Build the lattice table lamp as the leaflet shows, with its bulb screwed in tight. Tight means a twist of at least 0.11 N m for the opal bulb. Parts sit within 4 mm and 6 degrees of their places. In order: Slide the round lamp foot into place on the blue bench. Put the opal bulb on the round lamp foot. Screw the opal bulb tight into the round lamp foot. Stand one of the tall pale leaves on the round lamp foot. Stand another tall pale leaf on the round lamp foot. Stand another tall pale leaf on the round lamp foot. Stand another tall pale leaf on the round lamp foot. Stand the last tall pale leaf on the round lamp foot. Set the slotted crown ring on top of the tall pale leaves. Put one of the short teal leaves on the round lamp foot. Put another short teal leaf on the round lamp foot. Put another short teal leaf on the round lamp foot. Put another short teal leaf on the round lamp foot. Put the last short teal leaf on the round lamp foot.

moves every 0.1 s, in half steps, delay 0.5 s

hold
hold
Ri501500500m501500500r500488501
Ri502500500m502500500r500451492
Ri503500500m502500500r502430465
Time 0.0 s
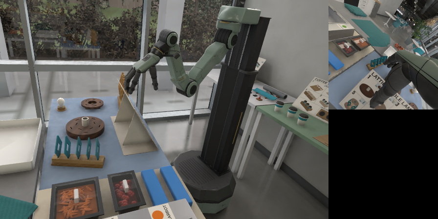C526 R487594496500600500416500446115t519487648i527625649m505626650r484626645e546606551

Rm502500500r503439438
Rr504471444
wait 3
R500496500r500500499
R500490500e500490500
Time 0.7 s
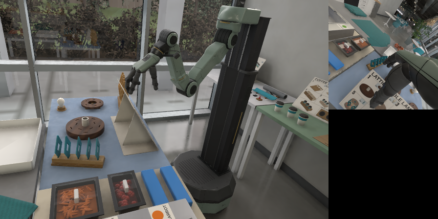C526 R487594496500600500416500446115t519487647i530625649m508626650r487550599e546606551

R500480500e500478502
R500470500e500468502
R500460502e500462500
R500452500e498456498
R500448500e497452496
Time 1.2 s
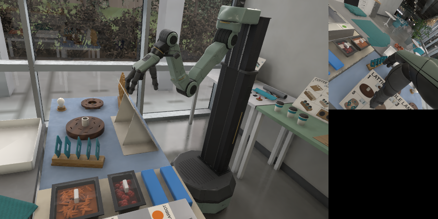C526 R487593496500600500416500446115t519487647i530625649m508626650r487548580e546605551

R500452500e498454498
R500458500e500458500
R500460500e500460500
R500460500e500460500
R500458500e500460500
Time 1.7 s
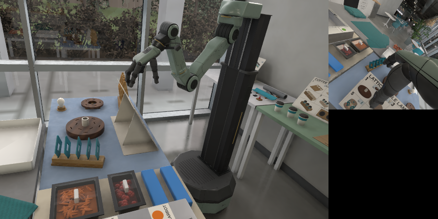C526 R487582496500600500416500446115t519487647i530625649m508626650r487548580e545594551

R500460500e500460500
R500460500e500462500
R500462500e500462500
R500464500e502464502
R500462500e502462502
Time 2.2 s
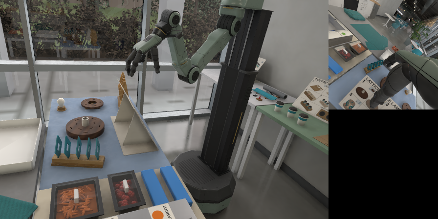C526 R487570496500600500416500446115t519487647i530625649m508626650r487548580e545582551

R502458502e500458500
R502458502e500460500
R500462500e500462500
R500462500e500462500
R500462500e500462500
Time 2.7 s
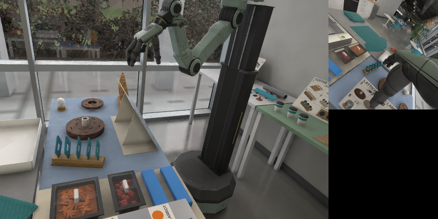C526 R487559496500600500416500446115t519487647i530625649m508626650r487548580e545571551

R500462500e500462500
R500462500e500462500
R500466500e502464502
R500476500e505470505
R500486500e505482503
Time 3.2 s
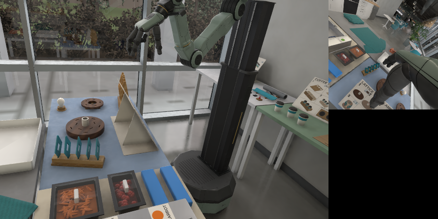C526 R487549496500600500416500446115t519487647i530625649m508626650r487548580e545562551

hold
hold
hold
hold
hold
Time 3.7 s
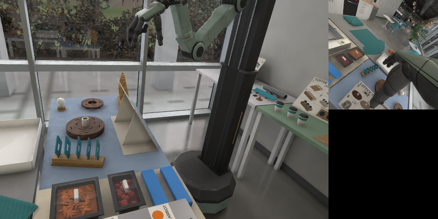C526 R487540496500600500416500446115t519487647i530625649m508626650r487548580e546552551

B501500500
B506500500
B514500500
B523500500
B531500500
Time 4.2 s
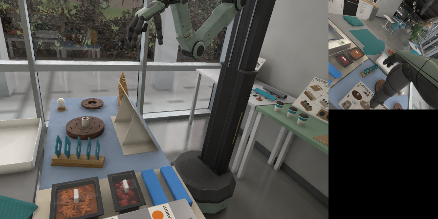C526 R487539496500600500416500446115t519487647i530625649m508626650r487548580e546552551

B538500500
B545500500
B551500500
B555500500
B558500500
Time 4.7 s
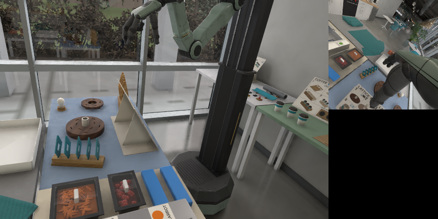C526 R480539491500600500416500446115t519487647i530625649m508626650r487548580e538552546

B559500500
B560500500
B560500500
B557500500
B554500500
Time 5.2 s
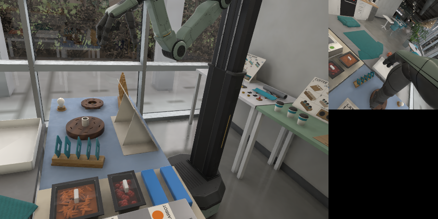C526 R455539475500600500416500446115t519487647i530625649m508626650r487548580e514552531

B549500500
B543500500
B537500500
B530500500
B521500500
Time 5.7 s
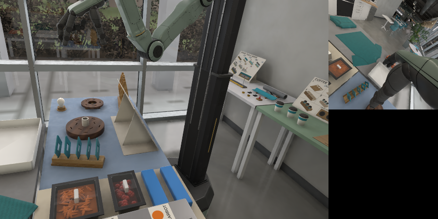C526 R430540459500600500416500446115t519487647i530625649m508626650r487548580e492551517

B512500500
hold
hold
hold
hold
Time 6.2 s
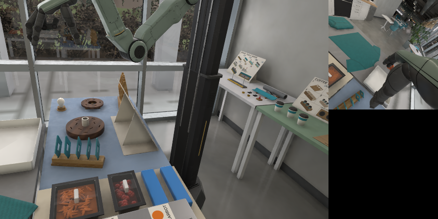C526 R411540447500600500416500446115t519487647i530625649m508626650r487548580e471551503

hold
hold
hold
hold
hold
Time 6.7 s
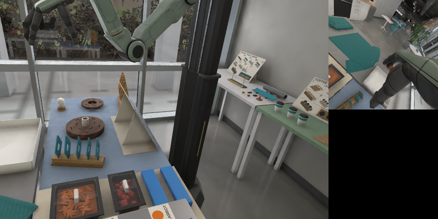C526 R411539447500600500416500446115t519487647i530625649m508626650r487548580e470551503

hold
R493522511502508498500t500502501i500495501m500498500
R485546524505516493500t500506501i500492501m500494500
R481568537509522489500t500509501i500489500m500491500
R478584549511528488500t500511501i500490500m500489500
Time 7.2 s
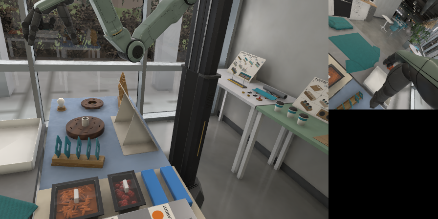C526 R411539447500600500416500446115t519487647i530625649m508626650r487548580e470551503

R477594556511532490500t500509501i500490500m500489500
R480594557513532490500t500506500i500490500m500489500
R484594559513532490500t500504499i500489500m500489500
R486592560513532492500t500502498i500490500m500489500
R488590562513530494500t500506499i500496500m500495500
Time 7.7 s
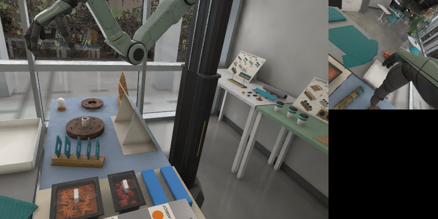C526 R408554455508600505408509461101t520495648i530613650m508617650r487548580e472557508

R488590562513530494500t500508500i500497500m500495500
R493592564513530494500t500510500m500497500
R495590565516528496500t500503500i500497500
R497590565516526498500t500511500i500493500m500493499r500500497
R499590565514526498500t500501500i501500500m500499500r499500500
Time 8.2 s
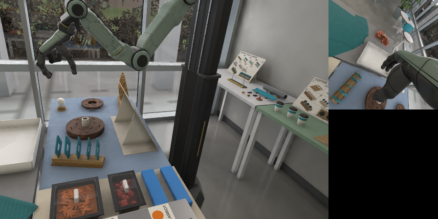C526 R403580472519597512402520493076t520504649i530598650m508600650r487548580e476565517

R499590567514526498500r500500501
R499586567514524500500t500499500i500504500
R501586568514522502500
R502586570514520502500
R502584570514518502500
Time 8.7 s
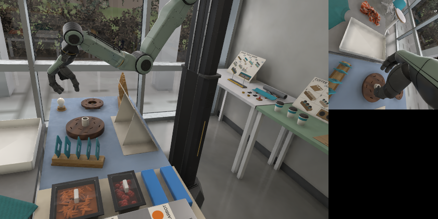C526 R402605491529594519406524522058t520516649i530593650m508594649r487548578e481572525

R502584572513516504500
R503582570513512506500
R503576566511510507500
R503560550509508505500
R501540534507504505500
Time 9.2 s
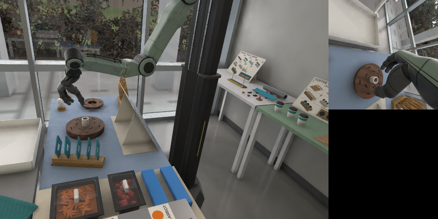C526 R403627509533591524412520543063t520515649i530597650m508597650r487548580e484575531

R500520516
R501506504500500502500
hold
hold
R502524502
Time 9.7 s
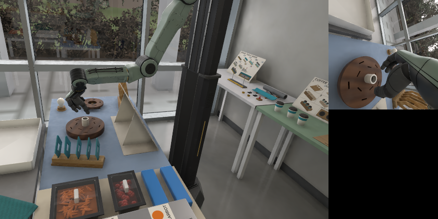C526 R403648527532590530417512555062t520515649i530597650m508597650r487548580e487578537

R504546501
R504552501
R502550502
R505544503
R505532505
R503516504
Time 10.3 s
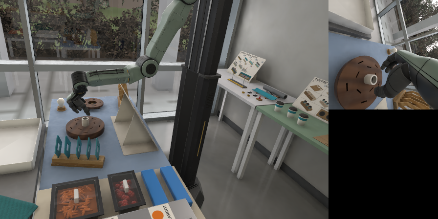C526 R404651527532590530417511555062t520515649i530597650m508597650r487548580e487578537

hold
R500500500
hold
Rt500502500i500498500m500498500
Rt500506500i500495500m500495500
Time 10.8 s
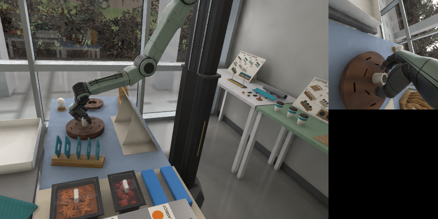C526 R405663528532590530417511555062t520515649i530597650m508597650r487548580e485577536

hold
Ri500495500m500495500
Rt500504500i500495500m500495500
Rt499504500i500495500m500495500
Ri500495500m500495500
Rt500504500i500495500m500495500
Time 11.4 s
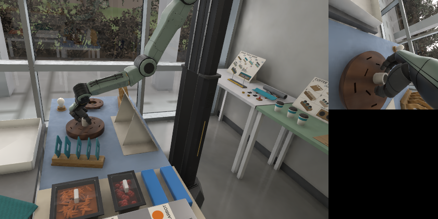C526 R405664528532590530417511555054t520520649i530593650m508593650r487548580e485577536

Rt500505500i500494500m500495500
Rt500505500i500494500m500495500
Rt500505500i500494500m500495500
Rt500500499i500494500m500495500
Ri500499500m500495500
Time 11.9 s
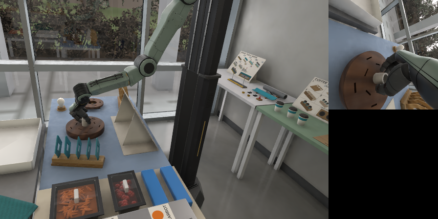C526 R405664528532590530417511555042t519524649i530586650m508585650r487548580e485577536

Rt500504499i500498499m500500499
Rt501516497i499493498m500496498r500500498
Rt502527494i499488497m500491496r500500496
Rt503533490i498484495m500487495
R500494500r500500496
R498490500i498483495m499486495r500500497
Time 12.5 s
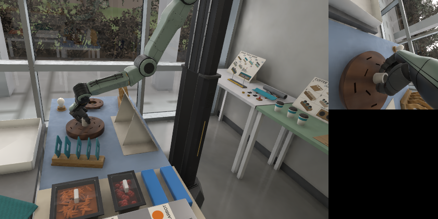C526 R405664528531590530417511555034t519526648i531580650m508578650r487548580e485577536

R498486500t502530491r500500497
R498482500r500500497
R498482500
R498488500t499531490r500501497
hold
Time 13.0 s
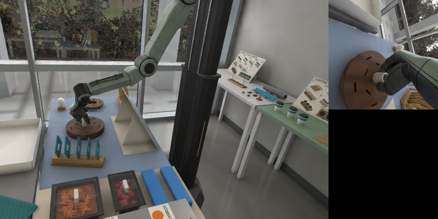C526 R405664528531590530417511555030t520530648i531579650m508578649r487548575e486577536

Rt497530490m500487494r500501497
hold
R502492500500506500500r499501498
R504492499500514500500
R506494497500520498500
R512494496500524498500t498529491m500485494r500502499
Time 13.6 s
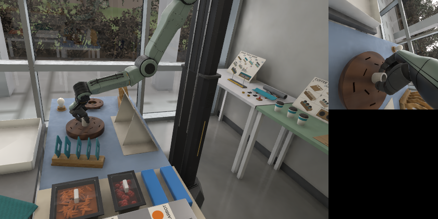C526 R405662528531590530417511555028t523530649i532578650m507578650r487549570e486578536

R514494496500526498500
R516494496500526498500
R516494496500526498500
R516496496500526498500
R516496496500522498500t504528491i496484495m499482492
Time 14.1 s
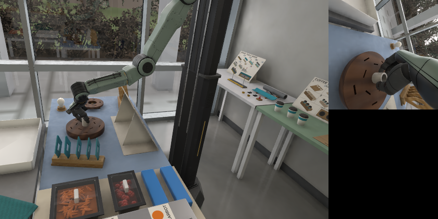C526 R405662528534590526424510564028t520531648i532578650m508580650r486550568e484576535

R514496496499518496500
R510502497
R508506499
Rt508528491
hold
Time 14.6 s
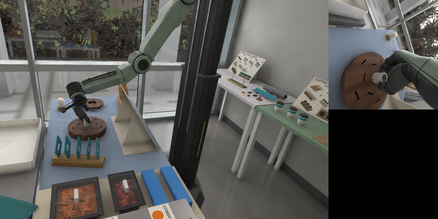C526 R408662527539590518440510580028t516532648i533578650m509581651r486552567e478573532

hold
R504504499t504514497i498492498m499490497
R500504500t499500500i500500501m500499500
Rt500500499i500501500m500501500
R502504500498500498500t501500500i500502500
R502506500498488498500m500501500
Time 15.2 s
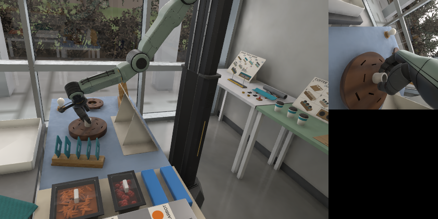C526 R409662527540590516444510583028t516532648i532578650m509581650r486552567e476571531

R504506499500474500500t501500500i500501500m500501500
R506506499500468500500t501497500i500505500m500505500r500500501
R504506501500468500500t502493499i499510499m500508499r500498505
R502504502500468500500t503490500i499513499m500509499r500496508
R502504500500470500500t503494501i499508500m499505500r500497508
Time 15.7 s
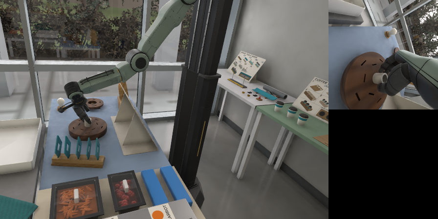C526 R408662527541590516443511582033t515529648i532579650m509583651r486552567e475570531

R502504500500484500500i499503500r500499506
R502502500500496500500t501501500r500500505
Ri500499500m500499500
R500500500
Rt500502500m500498499
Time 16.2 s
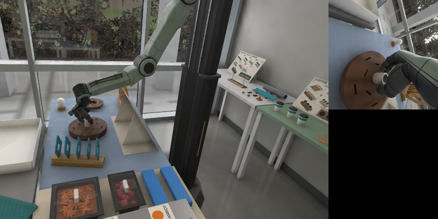C526 R409664527534590528420511559053t518520648i531592649m509592650r486549575e487578536

Rt500504500i500496500m500494499
Rt500504500i500495500m500495500
Rt500504500m500496500
Rt500504500i500496500m500496500
Ri500496500m500495500
Rt500504500i500496500
